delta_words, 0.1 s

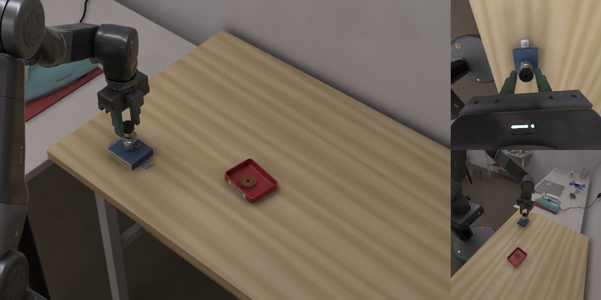R -205 1158 1216, 0 100 0, 63 0 77, 40. Camera 1254, 1 71 70, 100 -1 0

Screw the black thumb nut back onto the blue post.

R right 0 ccw 30
